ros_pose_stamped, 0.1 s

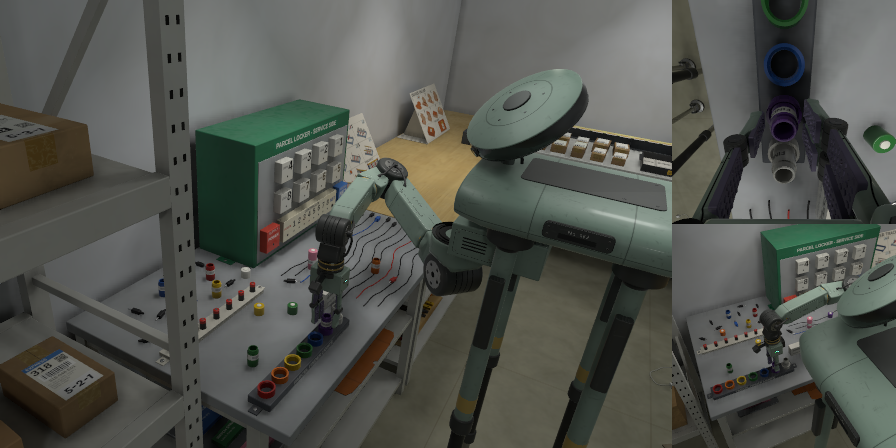R 482 159 64, 0 0 -100, 100 0 0, 38. Base. Camera -9 1142 857, 40 -81 -43, -88 -48 8
pose: {position: {x: 0.4816, y: 0.1592, z: 0.0644}, orientation: {x: -0.707, y: -0.707, z: 0.002, w: 0.000}}
gripper: {position: 0.0385}
base: {forward: 0.0000, left: 0.0000, turn_left: 0.000}

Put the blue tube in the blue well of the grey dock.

pose: {position: {x: 0.4909, y: 0.1602, z: 0.0954}, orientation: {x: -0.713, y: -0.701, z: -0.003, w: 0.004}}
base: {forward: -0.0002, left: -0.0002, turn_left: 0.000}
